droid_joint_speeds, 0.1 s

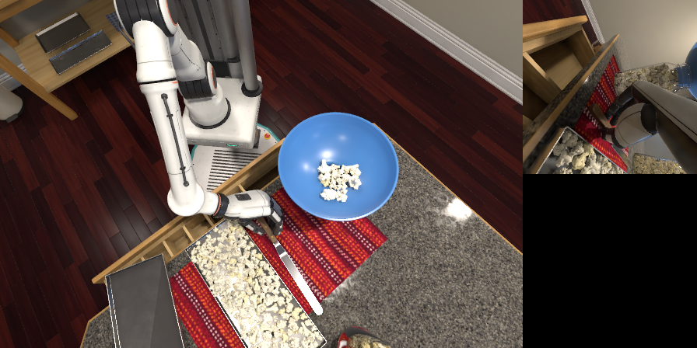R joints -12 13 122 -99 -67 27, 500 280 26, 44 37 -82, -64 76 0, 17, tips 21 48 178, 29 87 179, 6 85 179, -18 81 173, -39 84 155. Torso joints 499. Camera 632 338 868, -34 -10 -93, -12 99 -7

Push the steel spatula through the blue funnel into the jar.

[0.00, 0.00, 0.00, 0.00, 0.00, 0.00, 0.99, 0.008, 0.107, -0.030, 0.000, -0.059, -0.020, 0.000, 0.000, 0.000, 0.000, 0.000, 0.000, 0.000, 0.000, 0.000, 0.000]
